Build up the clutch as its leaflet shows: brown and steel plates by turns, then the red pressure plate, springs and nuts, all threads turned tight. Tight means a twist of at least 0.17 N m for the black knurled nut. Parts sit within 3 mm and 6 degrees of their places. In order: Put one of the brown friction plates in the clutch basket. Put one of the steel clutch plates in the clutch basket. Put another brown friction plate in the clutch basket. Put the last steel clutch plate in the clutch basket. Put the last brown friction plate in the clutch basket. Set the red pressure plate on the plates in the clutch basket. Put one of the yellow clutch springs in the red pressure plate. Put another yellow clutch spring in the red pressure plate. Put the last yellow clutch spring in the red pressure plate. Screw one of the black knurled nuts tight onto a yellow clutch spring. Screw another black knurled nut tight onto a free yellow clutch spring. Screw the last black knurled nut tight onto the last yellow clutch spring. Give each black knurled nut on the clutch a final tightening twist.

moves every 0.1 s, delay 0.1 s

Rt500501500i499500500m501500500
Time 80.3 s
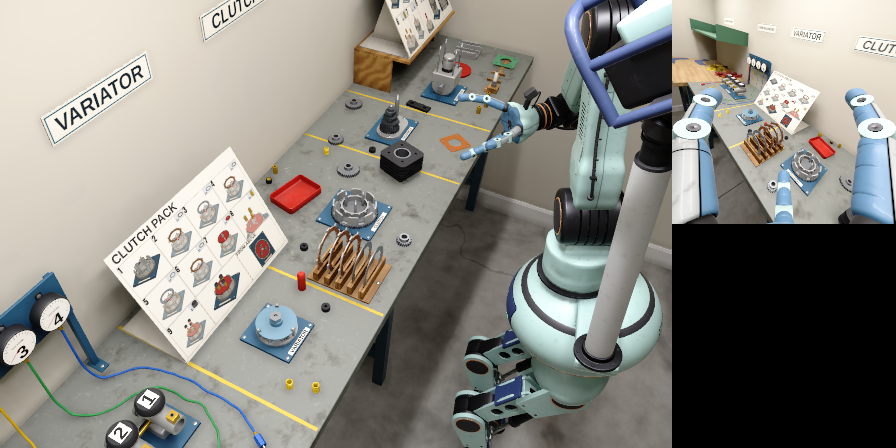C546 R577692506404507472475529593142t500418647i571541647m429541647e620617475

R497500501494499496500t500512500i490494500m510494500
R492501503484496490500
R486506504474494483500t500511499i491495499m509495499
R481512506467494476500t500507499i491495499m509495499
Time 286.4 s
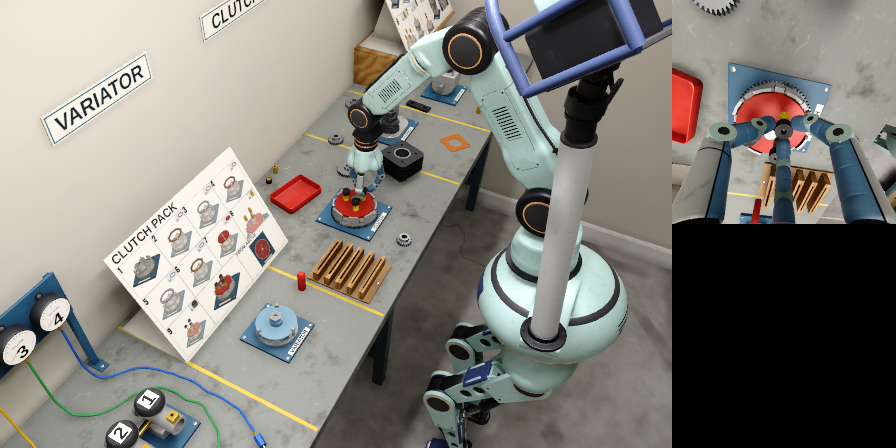C546 R519760535500600502569501428022t500481646i516508647m483509646e567634498

R500500500500515501500t500504501m504499501
R500500500500524501500t500499500m505498500
R500500500500539500500m505497499
R500501500500552500500t500506497i494497497m504497497
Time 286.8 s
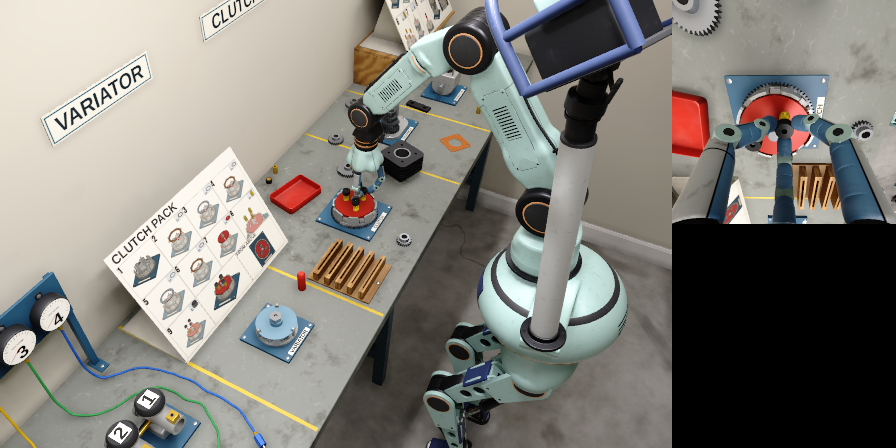C546 R518760535499600502546502411019t500482647i516509647m486509647e567633498

R500501500500558501500t500512495i488494494m509493494
R500500501500559501500t500516493i483491490m514489490
R500500500499559501500t500516493i483490491
R500500500500558501500m515489491
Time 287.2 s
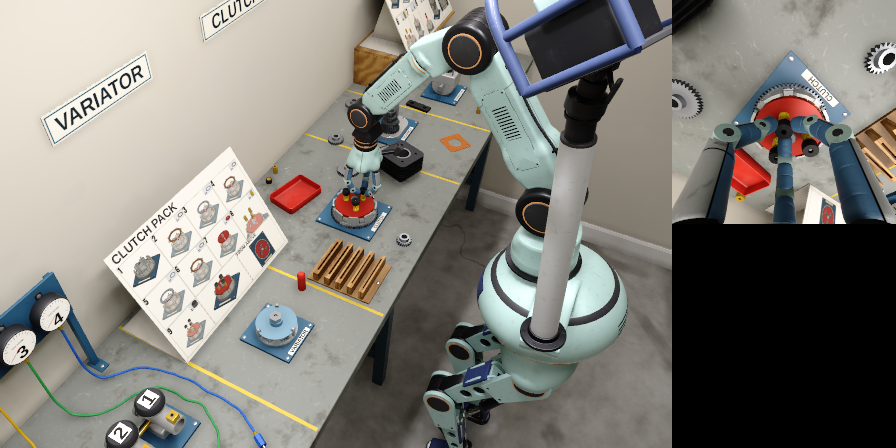C546 R518760535500600502463502407016t500483647i514509646m488508646e567634498

R500500500500558501500t500514493m514489491
R500500499500560501500
R500500499500559501500
R500500500500559501500
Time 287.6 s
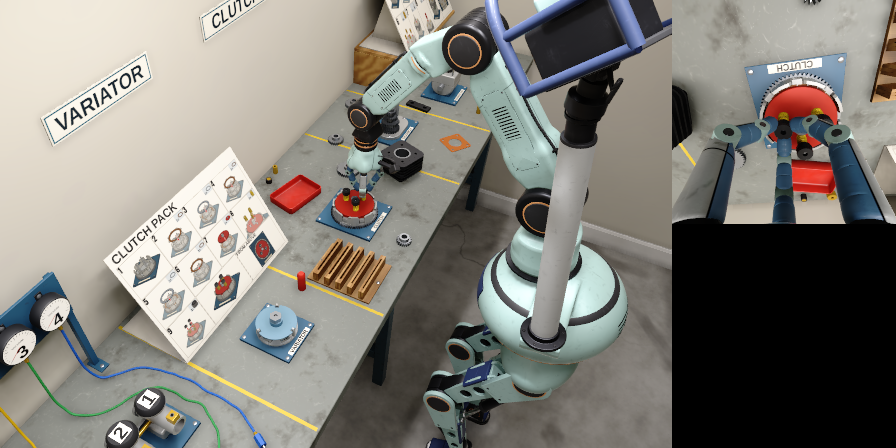C546 R518760535500600502405500469016t500483647i514508646m487508646e567634498

R500500500499559501500
R500500499499560501500
R500500499500559501500i486490491m516489490
R500500499500559501500
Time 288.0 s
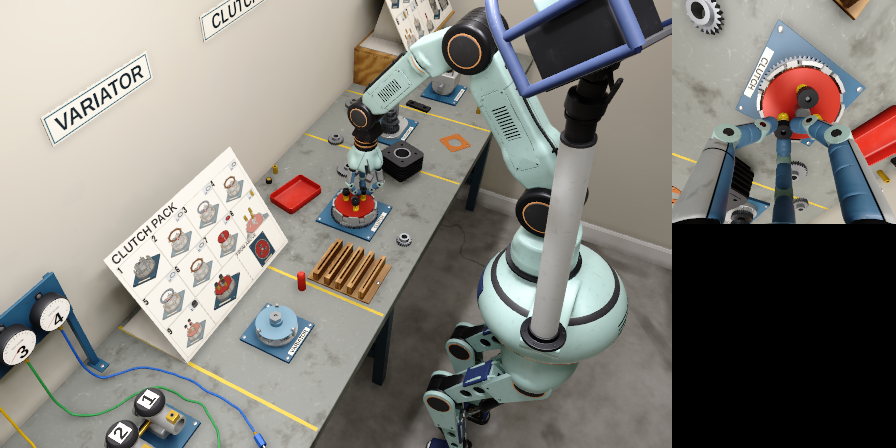C546 R518760535500600501416499554016t500484646i513509646m486508647e566634498

R500500499500559501500
R500500499500560501500
R499500499500559501500i487489492
R499500499500559501500
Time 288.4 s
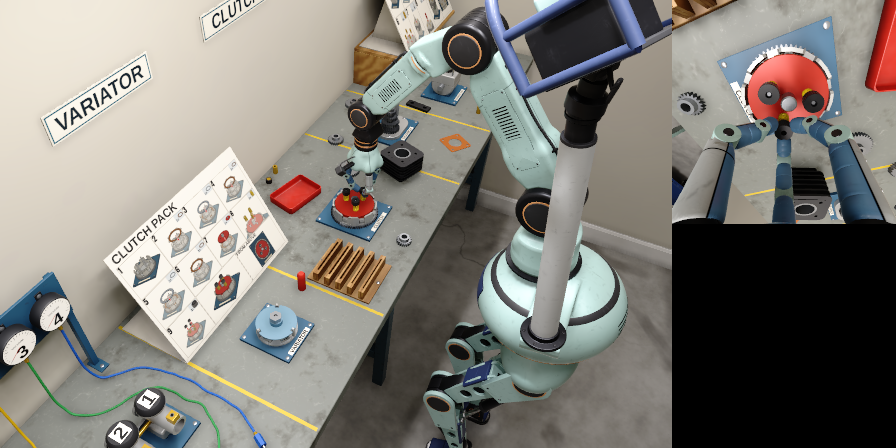C546 R519760535500600502487498599016t500484646i513509646m486508647e567634498

R499500499500560501500
R499500499500559501500
R499500499500559501500
R499500500500559501500i486488491m516488490
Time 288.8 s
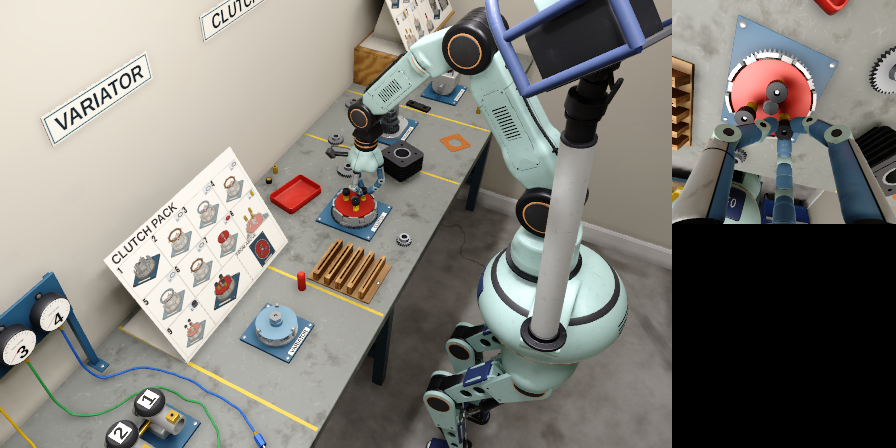C546 R519760535500600501569499573016t500484646i514509647m487508646e566634498

R499500500500558501500
R499500500500559501500
R499500500500560501500
R499500500500555501500
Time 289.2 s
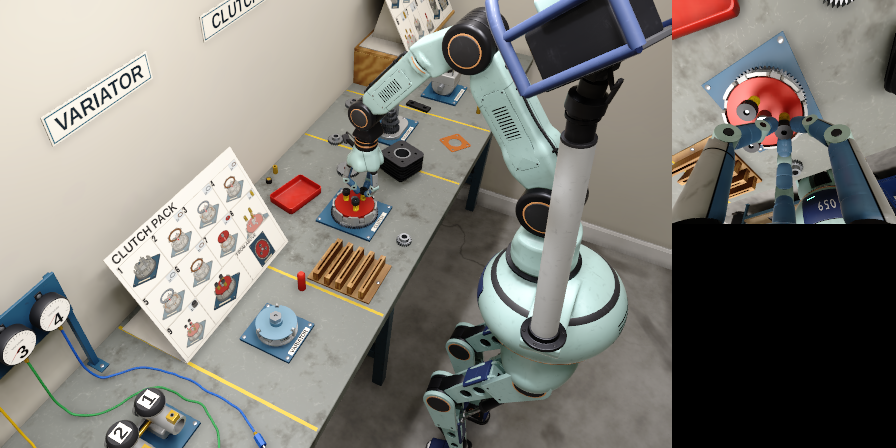C546 R519760535500600501600500494016t500484646i514508647m487508646e567634498

R499500500500535501500
hold
R499499500501502500500m515487490
hold
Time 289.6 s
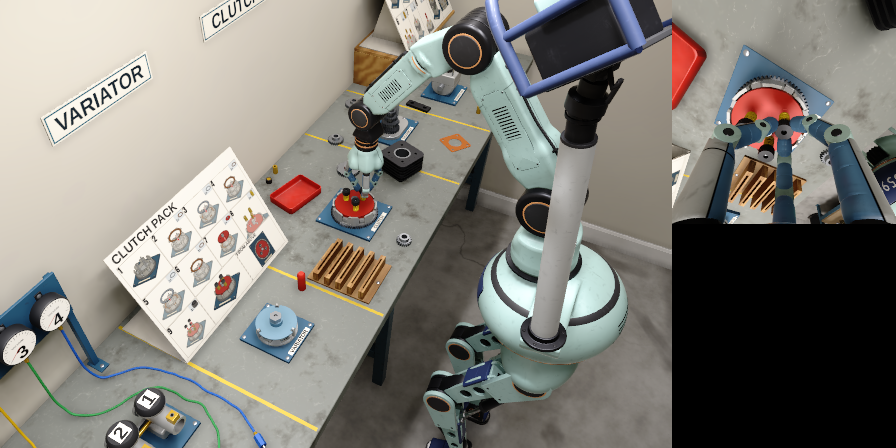C546 R519760535499600501589501454016t500484646i514508647m487508646e567634498

R499500500500500500500
hold
hold
R499499500500491500500t500510496i489491494m511490493
R499499500500480500500t500503499i496497498m504496498
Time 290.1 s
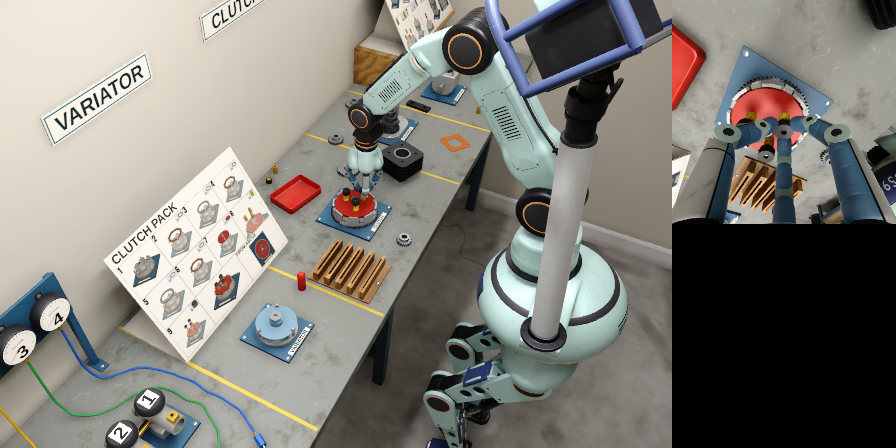C546 R519760535499600502588501453016t500484646i514508647m487508646e567634498

R499499500500463500500t500499500i501500500m499501500
R499500500500448499500t500497500i503501500m498502500
R499500500501441499500t500496500i504501500m497502500
R499500500501439499500
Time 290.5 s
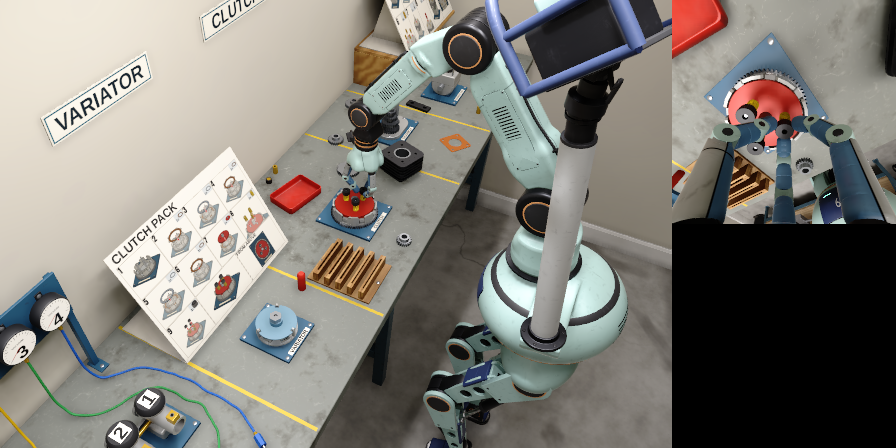C546 R518760535500600501600500502020t500482647i516510647m485508647e567634498

R500499500500440499500t500499500
R500499500500440499500
R500499501500440499500
R500500500500440499500
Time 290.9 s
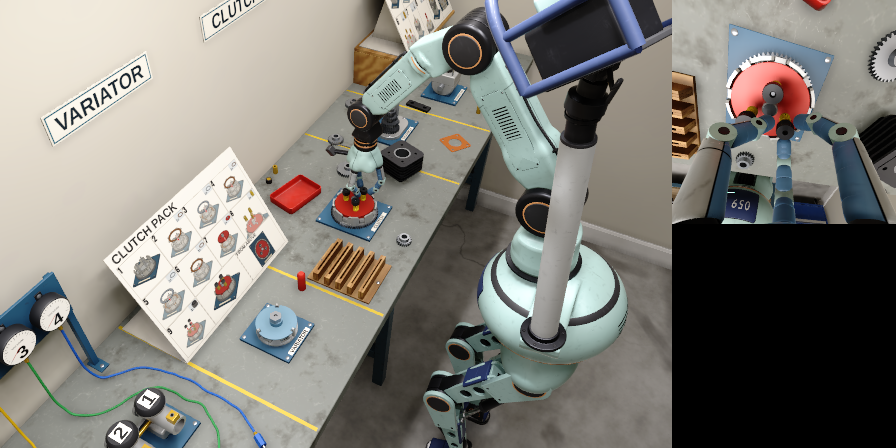C546 R518760535500600502561499580025t500479647i519510647m483510647e567633498

R500500500500440499500
R500500500500439499500
R500500500500440499500
R500500500500440499500
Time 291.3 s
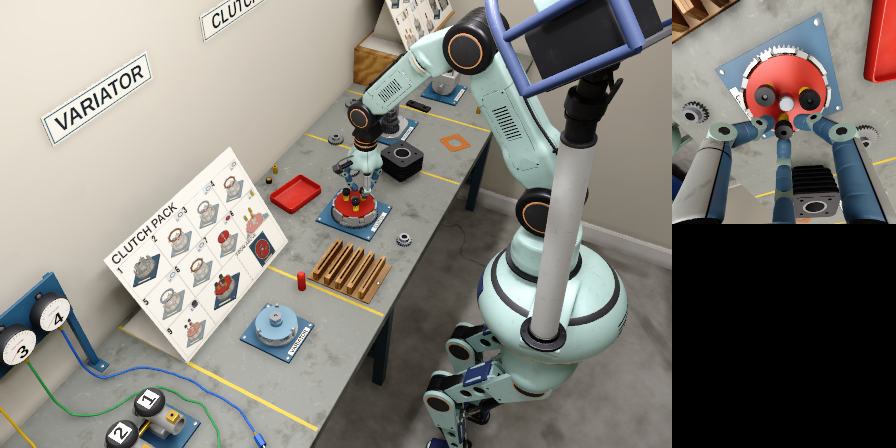C546 R518760535499600502475498597025t500479647i519510647m483510647e567633498

R500500500500440499500m499501500
R500500500500441499500
R500500500500440499500t500499500
R500500500500439499500
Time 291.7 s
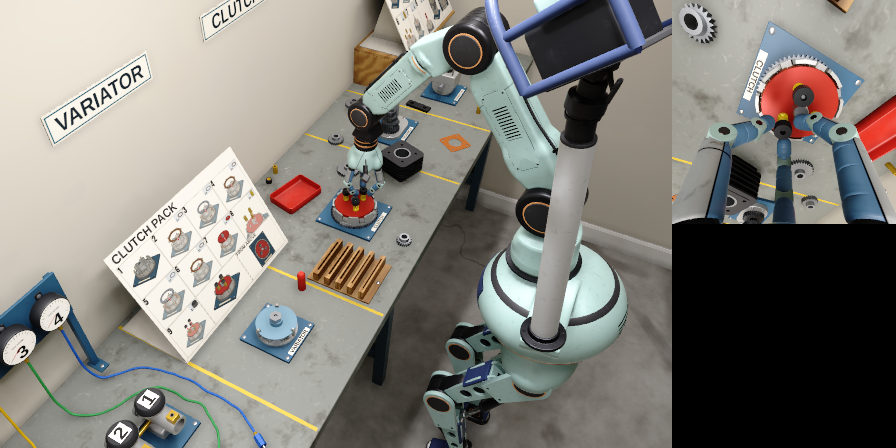C546 R518760535499600502409499542026t500479647i519510647m482510647e567633498

R500500500500439499500
R500500500500439499500
R500500500501440499500
R500500500501440499500
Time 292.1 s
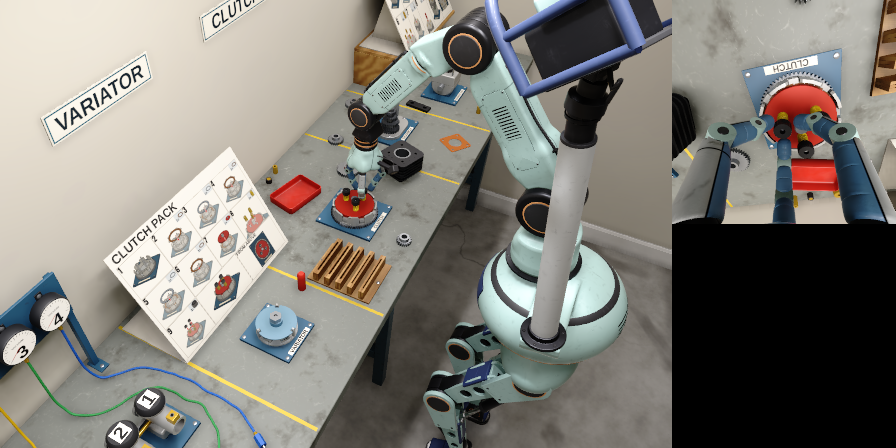C546 R518760535499600501411500455027t500479647i519510647m482511647e567634498

R500500500500440499500
R500500500500439499500
R500500500500440499500
R500500500500440499500
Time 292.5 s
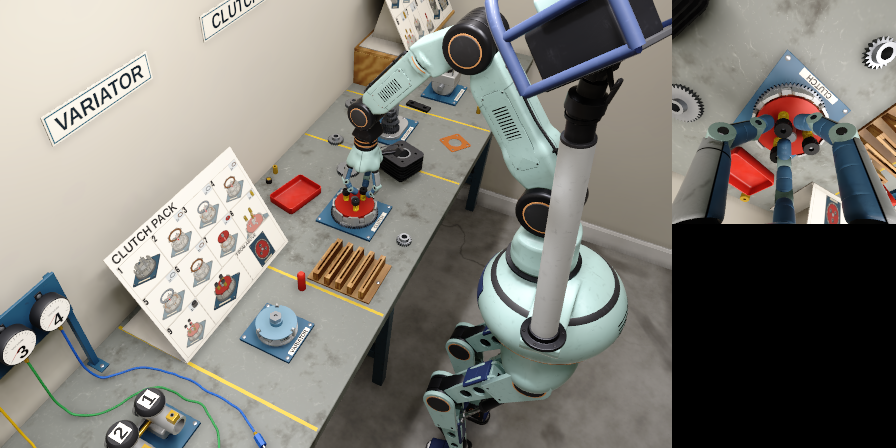C546 R518760535499600501480501402027t500479647i519510647m482511647e567634498

R500501500500440499500
R500501500500444500500
R500501500500465500500
R500500500501487500500
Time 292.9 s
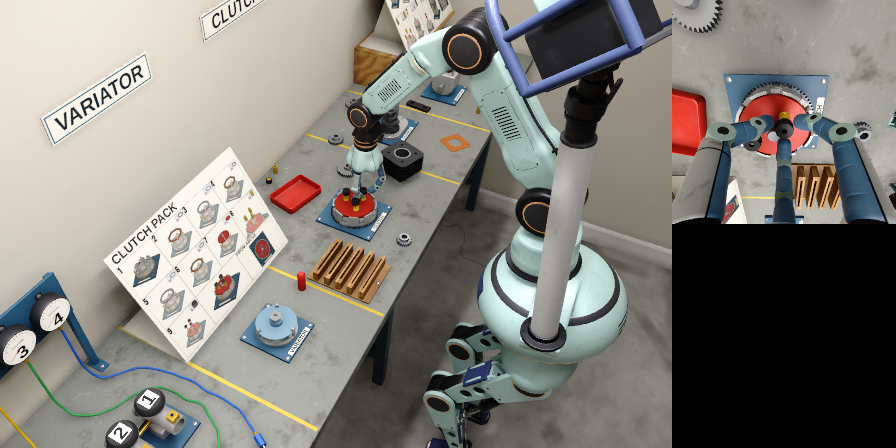C546 R518760535500600501562501421027t500479647i519510647m482511647e567634498

R500500500
hold
R500500500500501500500t500506500i494497500m505497500
R500500500500503500500
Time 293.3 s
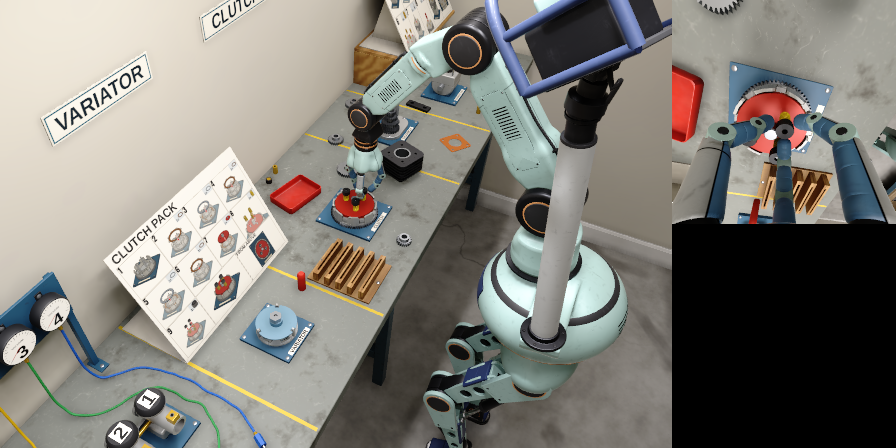C546 R518760535499600502571502429027t500479647i519510647m482511647e567634498

R500500500500507500500t500506500m505497500
R500500500499515500500t500501500i498499499m505497500
R500500500499524500500t500504498i493496496m505497497
R500501500500539501500t500509495i486493492m511493493
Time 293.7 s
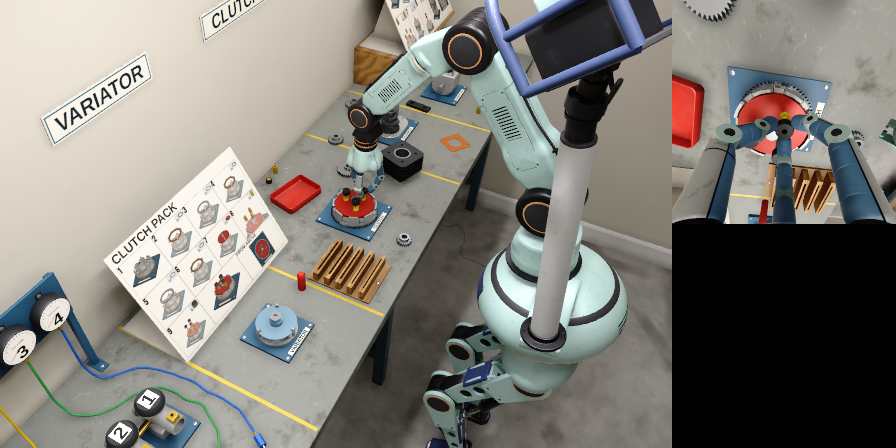C546 R518760535499600502565502424019t500483647i516509648m485509648e567634498

R500501500500552501500t500511494i485493492m512493492
R500500500500558501500t500511495i485493493m512493493
R500500500500559501500t500512495i484492492m513492493
R500500500500559501500t500513494i482491491m515491491
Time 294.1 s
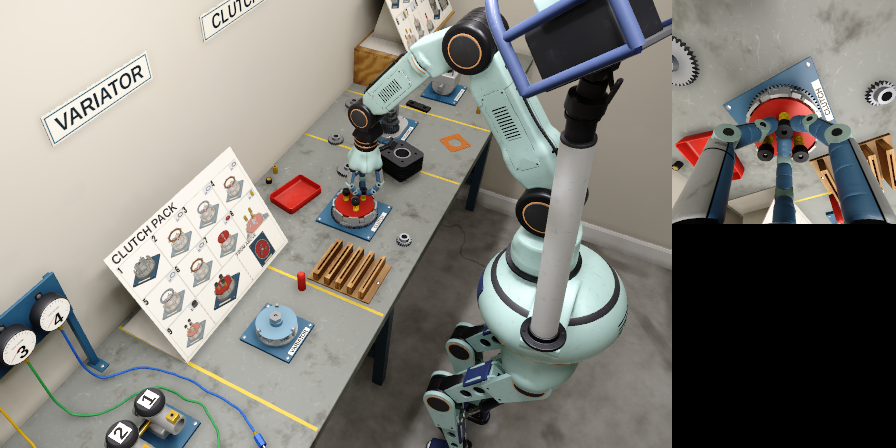C546 R518760535499600502496502400016t500484646i515508647m487508646e567634498

R500500500499559501500t500514493i482491490
R500500499499559501500
R500500499500559500500m516491490
R500500499500559500500
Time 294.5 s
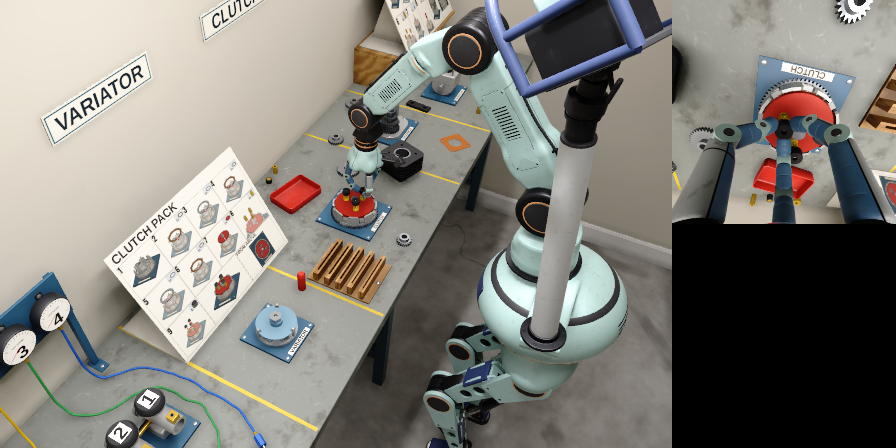C546 R518760535499600502421500439016t500484646i514508647m487507646e567634498

R500500499500559501500
R500499499500560501500
R499499500500560501500
R499500500500560501500i484489491m517491490
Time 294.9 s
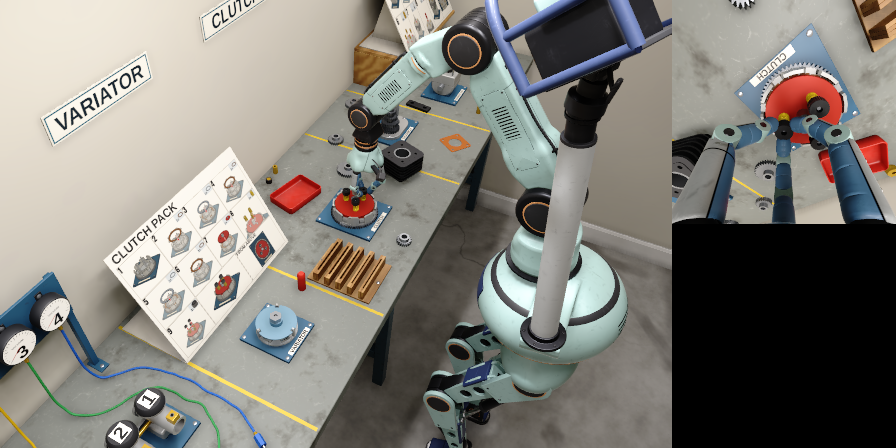C546 R519760535500600502402499522016t500484646i514508647m486507647e566634498

R499500499500559502500
R499500500500559502500
R499500500500558501500
R499500500500558501500
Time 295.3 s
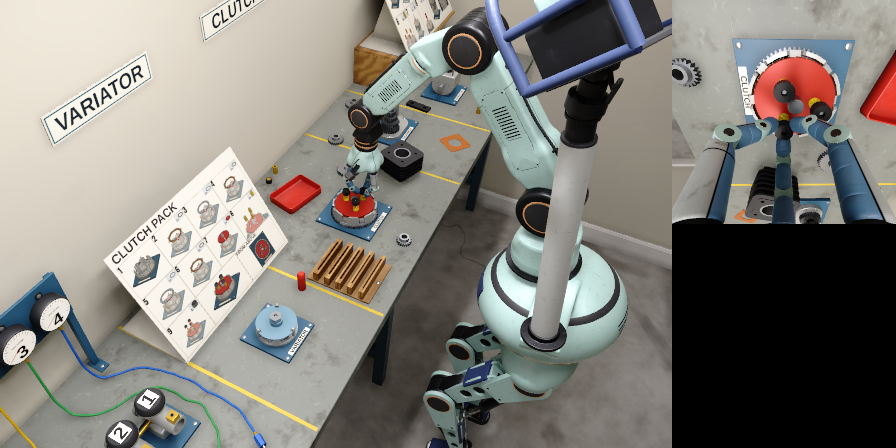C546 R519760535499600502456498590016t500484646i514508647m486507647e566634498

R499500500500559501500
R499499500500559501500
R499500500500559501500
R499500500500560501500
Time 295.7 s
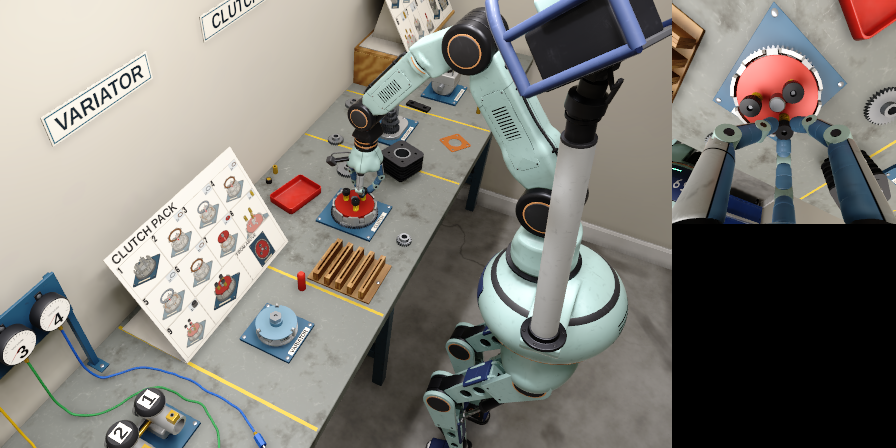C546 R519760535500600502540499592016t500484646i514508647m486508647e566634498

R500500500500560501500
R500500500500559501500
R500500500500560501500
R500500500500559501500
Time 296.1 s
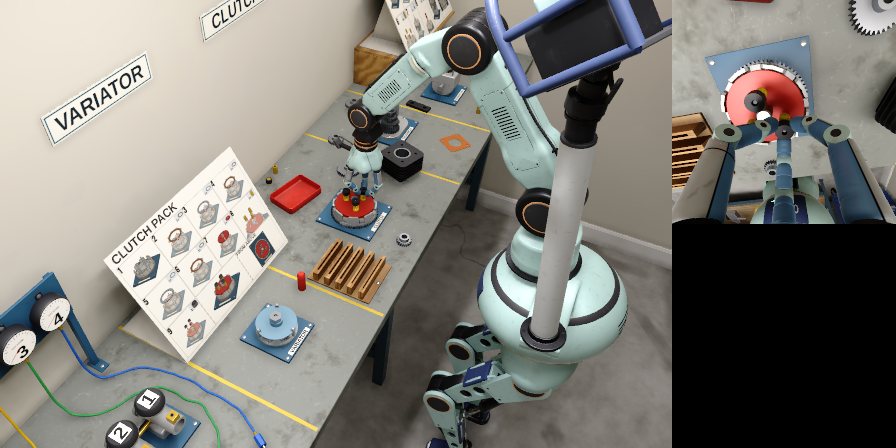C546 R519760535500600501593500537016t500485646i514508647m486508646e566634498

R500500500500555501500
R500500500500534501500
R500500500500513500500
Rt500511495i486491492m515492492
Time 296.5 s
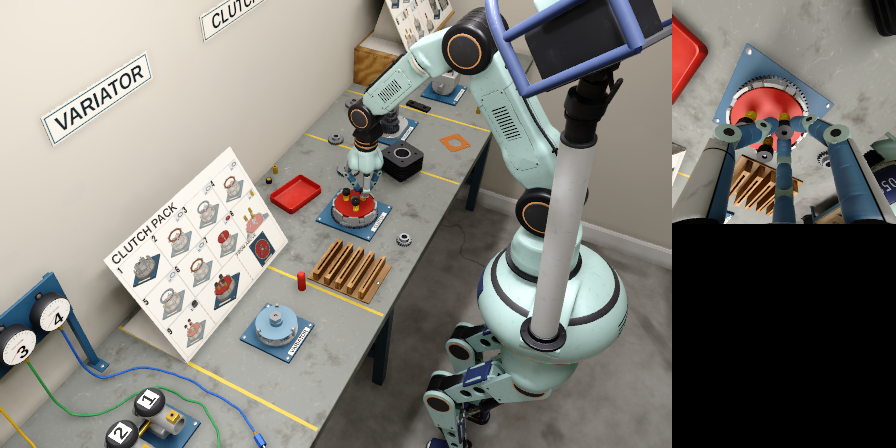C546 R518760535499600501590501456016t500484646i514508647m487508646e567634498

Rt500509496i488492493m512493493
R500499500500499500500t500507497i491494495m509495495
R500500500500492500500t500503499i497498499m503498499
R500500500500481500500t500499500i501500500m499501500
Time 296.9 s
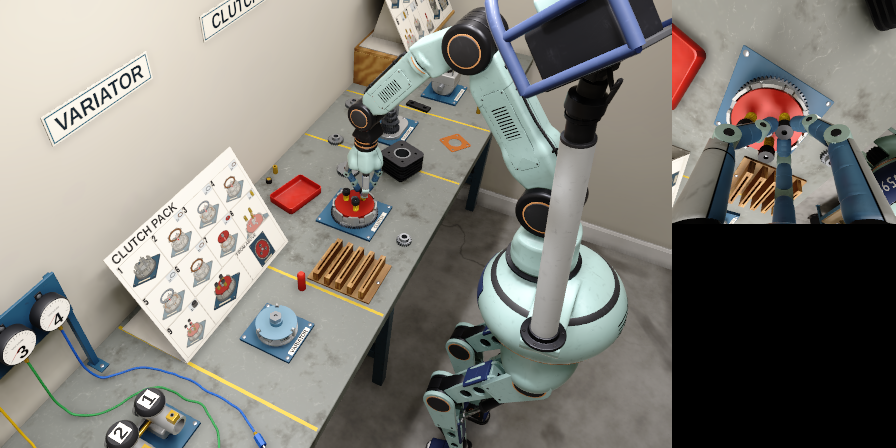C546 R519760535500600501589501454016t500484646i515508647m486508646e566634498

R500499500500464500500t500497500i503501500m498502500
R500500500500449499500t500496500i504501500m497503500
R500500500501442499500
R500500500500439499500i503502500
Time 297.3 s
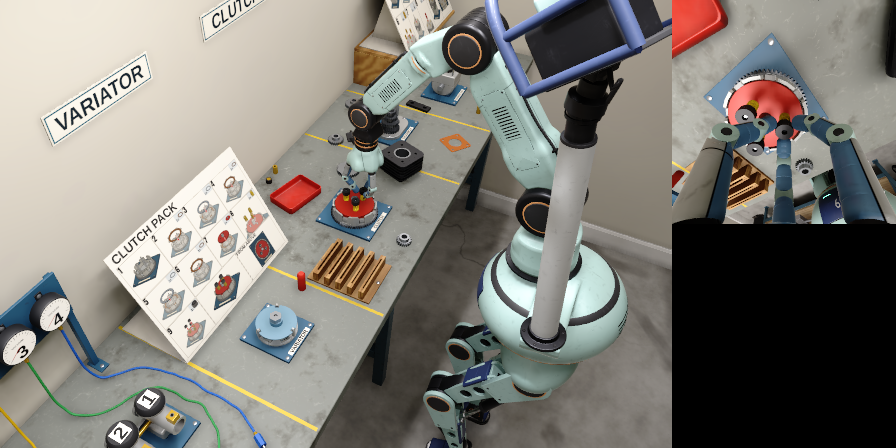C546 R519760535500600501600500502022t500481647i517510647m484509647e566634498

R500499500500439499500i501501500m499500500
R500499500500440499500i500501499m499500500
R500500500500440499500t500499500
R500500500500440499500
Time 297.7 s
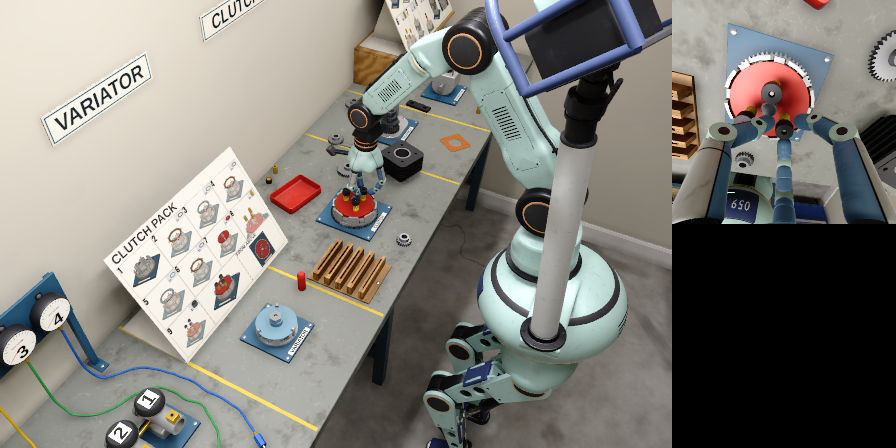C546 R519760535500600502561499579026t500479647i519511647m482511647e567634498

R500500500500440500500
R500500500500440499500
R500500500500440499500
R499500500500440499500
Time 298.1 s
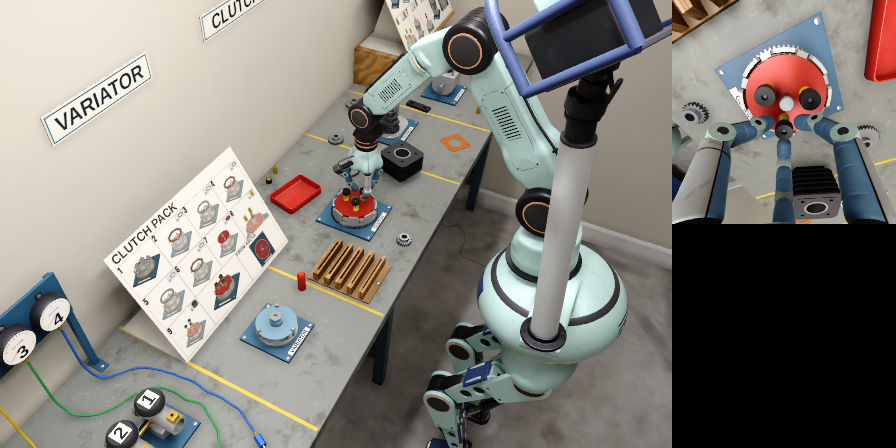C546 R519760535499600502476498597027t500479647i519511647m482511647e567634498

R500500500500440499500
R500500500500440499500
R500500500500440499500
R500500500500439499500
